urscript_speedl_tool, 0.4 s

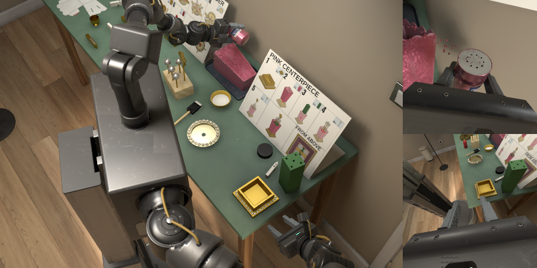R 152 1294 562, -44 57 70, 85 0 53, 45. L 72 1364 1442, 84 39 37, 36 -92 17, 58. Base. Camera 1565, -5 82 57, 100 6 0

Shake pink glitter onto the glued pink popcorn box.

speedl(in_tool([0.000, 0.000, 0.000, 0.00, 0.00, 0.00]), a=5) # right
rq_move(151) # right
speedl(in_tool([0.006, -0.013, -0.007, 0.02, -0.01, 0.86]), a=5) # left
rq_move(144) # left
set_base([0.000, 0.000, 0.000])
